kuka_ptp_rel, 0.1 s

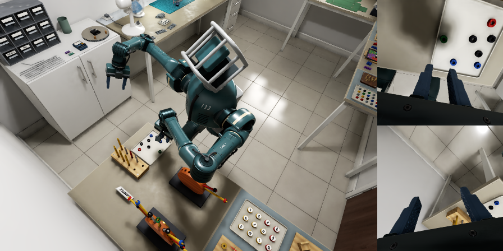R joints 145 84 -113 121 -81 98 -33, 374 -370 239, 34 0 -94, -88 34 -32, 67. L joints 106 16 -95 120 -80 78 -61, 302 -18 105, 3 -8 -100, 28 -96 9, 26. Torso joints 273. Base. Camera 610 473 1036, -40 -42 -81, -78 62 7

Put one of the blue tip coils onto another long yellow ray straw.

R: PTP_REL {A1 0.01, A2 -0.11, A3 0.02, A4 0.03, A5 0.04, A6 0.01, A7 0.11}
L: PTP_REL {A1 -1.13, A2 -3.12, A3 -1.11, A4 -2.94, A5 -0.46, A6 0.08, A7 0.08}
